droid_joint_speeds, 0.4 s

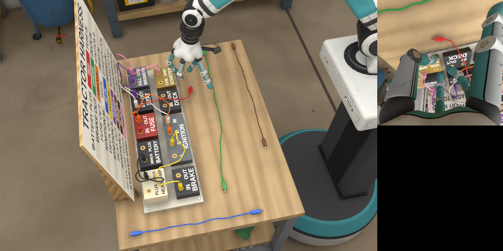R joints 20 34 99 11 37 -51, 630 -175 110, 20 5 -98, 89 40 20, 32, tips 0 -24 144, 109 -35 133, 14 20 144, -14 20 145, -111 -36 131. Torso joints 745. Base. Camera 731 747 1171, -6 -55 -84, -98 18 -5

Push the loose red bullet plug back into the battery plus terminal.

[-0.13, 0.11, -0.15, -0.44, 0.27, -0.11, 0.75, 0.000, -0.032, 0.016, 0.010, -0.002, -0.010, 0.017, 0.023, 0.013, -0.017, 0.022, 0.013, -0.009, -0.003, -0.008, 0.000, 0.000, 0.000, 0.000]
